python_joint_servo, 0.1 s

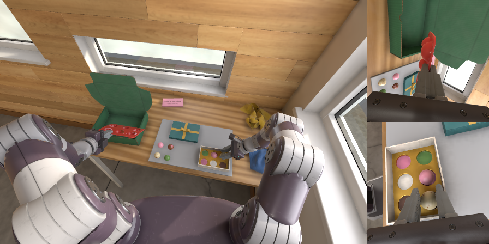R joints 23 55 48 60 -123 -44 -155, 443 -208 50, 9 60 -79, 99 -17 -1, 31. L joints 46 -3 76 87 -70 -46 -68, 434 357 252, 81 -14 -57, 56 -10 82, 2. Torso joints 780. Base. Camera 17 2 898, 61 2 -80, 3 -100 0
right.servo_j([0.401, 0.958, 0.831, 1.047, -2.141, -0.776, -2.699])
right.gripper.move(0.031)
left.servo_j([0.804, -0.052, 1.332, 1.522, -1.221, -0.809, -1.183])
left.gripper.move(0.002)
torso.move(0.780)
base.move(0.000, 0.000, 0.000)

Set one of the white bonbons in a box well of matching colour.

right.servo_j([0.401, 0.988, 0.826, 1.026, -2.139, -0.775, -2.702])
right.gripper.move(0.046)
left.servo_j([0.805, -0.052, 1.333, 1.522, -1.221, -0.811, -1.183])
left.gripper.move(0.000)
